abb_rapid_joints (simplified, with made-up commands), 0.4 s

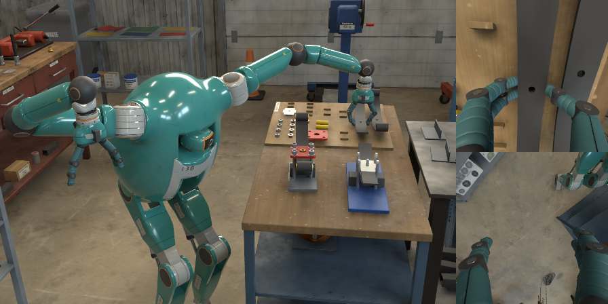R joints 127 133 -70 122 119 -113 -67, 269 -459 232, 0 0 -100, 0 100 0, 126, tips 0 -75 146, 12 74 147, -12 74 147. L joints 107 114 -116 55 -56 74 -7, 299 770 30, -3 1 -100, 80 60 -2, 39, tips 0 28 144, 12 -28 146, -12 -28 146. Torso joints 381. Base. Camera 1523 -1088 886, -68 61 -41, 68 73 -4
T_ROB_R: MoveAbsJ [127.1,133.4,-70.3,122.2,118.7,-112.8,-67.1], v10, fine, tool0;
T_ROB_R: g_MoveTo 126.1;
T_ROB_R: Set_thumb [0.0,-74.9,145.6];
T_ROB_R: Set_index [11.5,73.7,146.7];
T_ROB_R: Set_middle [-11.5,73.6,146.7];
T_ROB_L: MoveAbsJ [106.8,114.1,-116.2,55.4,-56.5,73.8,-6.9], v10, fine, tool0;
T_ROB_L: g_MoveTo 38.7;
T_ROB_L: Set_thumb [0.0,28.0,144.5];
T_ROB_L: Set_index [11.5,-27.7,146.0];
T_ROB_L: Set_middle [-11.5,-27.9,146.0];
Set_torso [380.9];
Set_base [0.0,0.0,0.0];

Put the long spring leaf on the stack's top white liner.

T_ROB_R: MoveAbsJ [127.1,133.6,-70.5,122.1,118.6,-112.7,-67.4], v10, fine, tool0;
T_ROB_R: Set_index [11.5,73.6,146.8];
T_ROB_L: MoveAbsJ [107.6,115.4,-113.1,55.8,-59.5,76.5,-5.9], v40, fine, tool0;
T_ROB_L: g_MoveTo 23.7;
T_ROB_L: Set_thumb [0.0,0.9,134.4];
T_ROB_L: Set_index [11.5,-4.9,139.1];
T_ROB_L: Set_middle [-11.5,-5.0,139.1];
